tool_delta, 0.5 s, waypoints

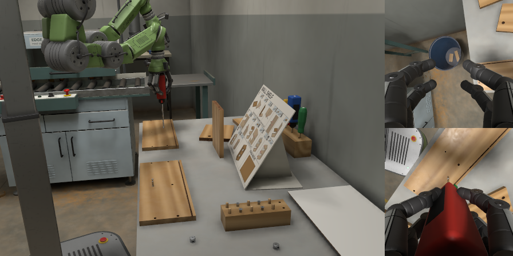R -149 327 1536, 3 100 4, 63 -5 77, 20, tips 20 -17 144, 18 19 145, -18 17 145, -18 -16 144. L -148 141 1829, 39 87 30, -2 34 -94, 40, tips 18 28 147, 18 -28 147, -18 -27 147, -18 28 147. Base. Camera 553, -1 31 95, 100 3 0

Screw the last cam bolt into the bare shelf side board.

R551500516503499496485t498532482i501451465m501455467r501545467 L500500500500500500500 B500500500
